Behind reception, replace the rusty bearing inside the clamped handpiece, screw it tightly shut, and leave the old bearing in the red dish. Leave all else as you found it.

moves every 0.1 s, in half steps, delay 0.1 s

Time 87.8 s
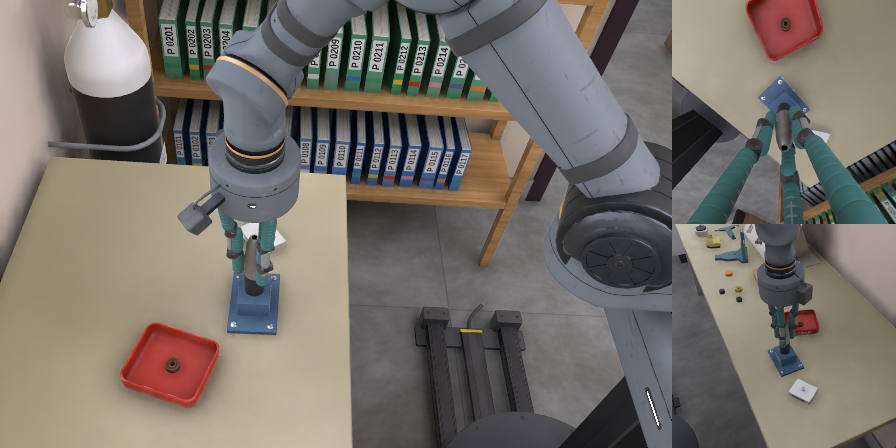C549 R488670377499600499400499509026e523550364

R497500500501610499500
R499500501501610499500
R500500500501608499500
R500500500500610497500
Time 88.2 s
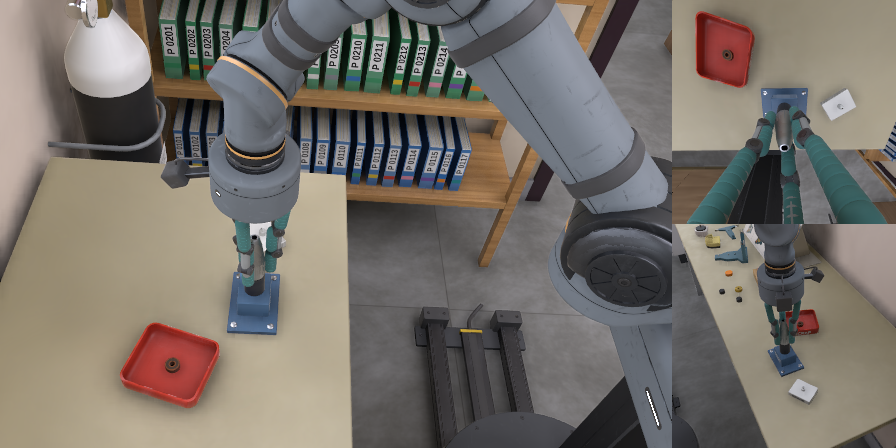C549 R487670377499600500441499580026e523551362

R500500500500610497500
R500500500499608499500
R500500500499602499500
R500500500499564499500
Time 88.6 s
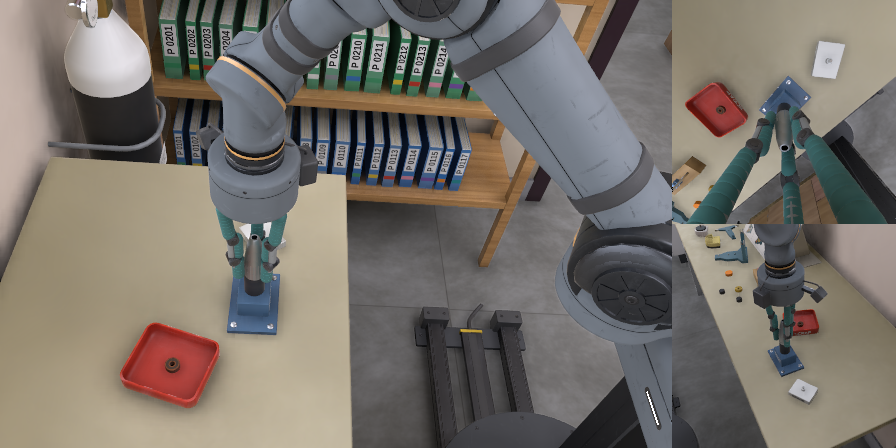C549 R487670377499600500509500600026e524553360

hold
hold
hold
R501500499499500499510
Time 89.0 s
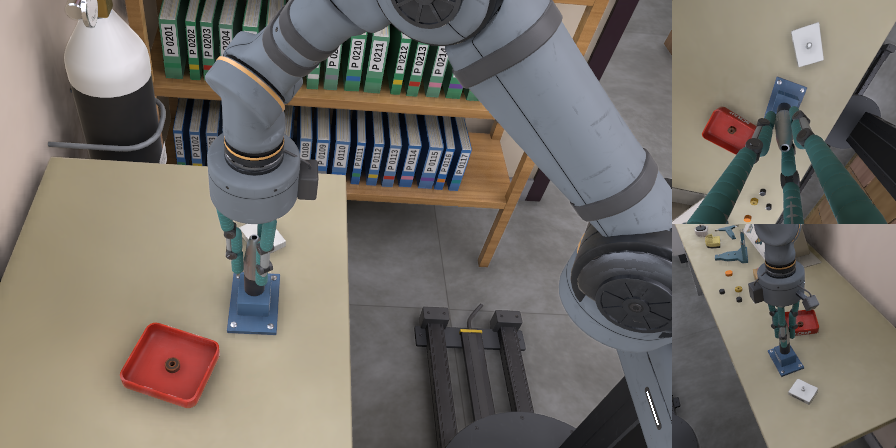C549 R487670378499600500546500589026e524553359

hold
hold
hold
R500500500500474500500
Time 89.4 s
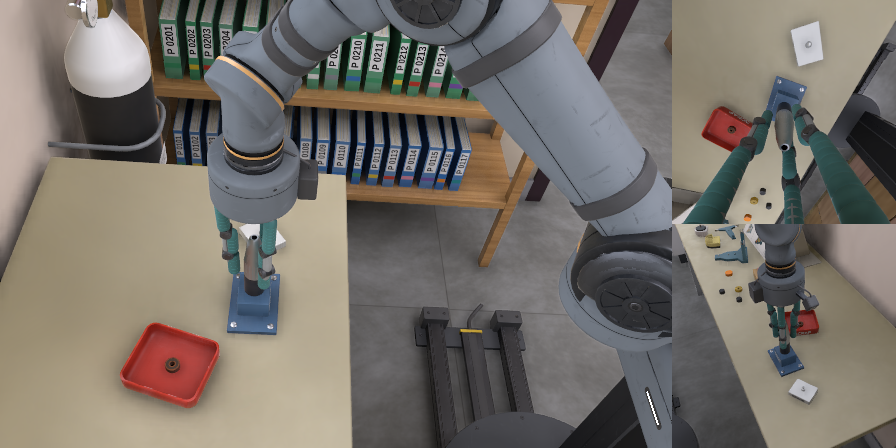C549 R487670377500600500546500589036e524553359

R500500500500430500500
R499500501500400500500
R499500501500392500500
R500500500500392500500
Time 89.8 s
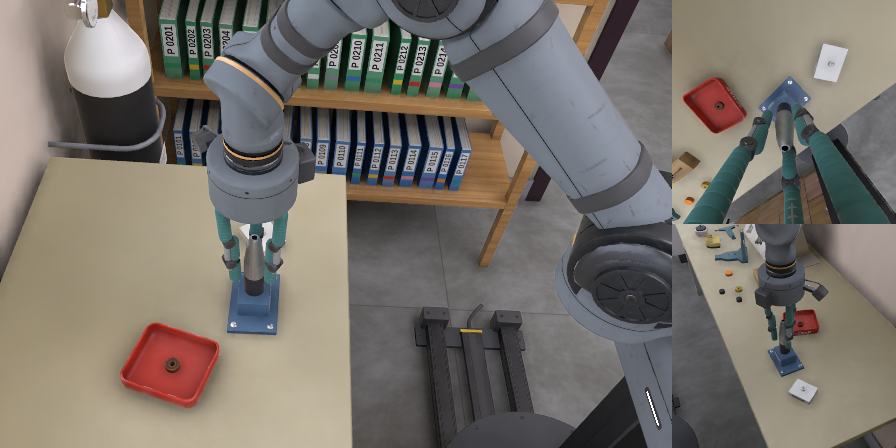C549 R487670378500600500492500600036e523553360

R500500500500392500500
R500500500499390501500
R500500500499390499500
R500500500499388499500
